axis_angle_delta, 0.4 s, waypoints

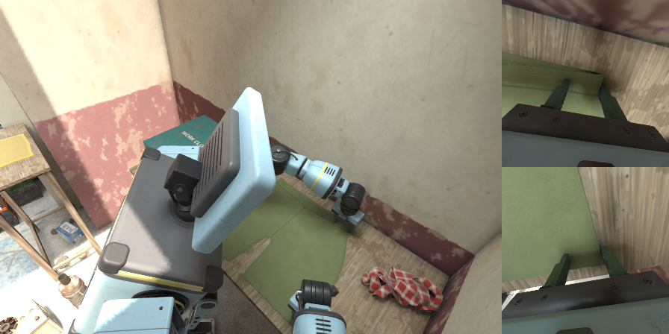R 444 -140 17, 1 0 -100, 66 -75 1, 58. L 683 223 15, 10 10 -99, 65 -76 -1, 58. Base. Camera 247 -423 924, 5 75 -66, 100 -5 2

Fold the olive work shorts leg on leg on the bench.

right position: 0.1 0.0 -0.4; rotation: 0.87 0.49 -0.02 0.5
left position: -0.2 0.1 -1.6; rotation: -0.97 -0.22 0.07 0.3; gripper: 5.8
base: 0.0 0.0 0.0
